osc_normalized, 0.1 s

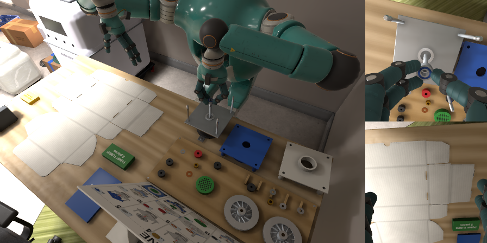R 438 -220 957, 0 0 -100, 0 100 0, 126, tips 0 -75 146, 12 74 147, -12 74 147. L 424 149 892, -4 -2 -100, -15 99 -1, 10, tips 0 15 145, 12 -15 147, -12 -11 146. Base. Camera 891 386 1406, -51 -40 -77, -55 83 -7

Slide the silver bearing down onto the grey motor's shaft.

[0.000, 0.000, 0.000, 0.000, 0.000, 0.000, -1.00, 0.000, 0.000, 0.000, 0.000, 0.000, 0.000, 0.000, 0.000, 0.000, 0.000, 0.000, -0.008, 0.000, -0.001, 0.286, 1.00, 0.000, -0.016, -0.015, 0.000, 0.007, -0.007, 0.000, 0.000, 0.000, 0.000, 0.000, 0.000]
